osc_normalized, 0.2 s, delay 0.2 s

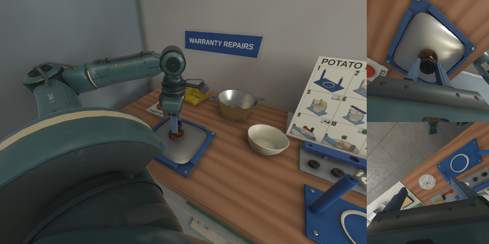R 432 -258 1054, 0 0 -100, 0 100 0, 110. L 285 404 875, 1 0 -100, -70 -71 -1, 37. Base. Head 55 38. Camera 79 71 1189, 46 65 -61, 82 -58 0

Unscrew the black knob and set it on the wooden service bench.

[0.000, 0.000, 0.000, 0.000, 0.000, 0.000, -1.00, -0.001, 0.000, 0.005, 0.001, 0.001, 0.006, 1.00, 0.000, 0.000, 0.000, 0.000, 0.000]
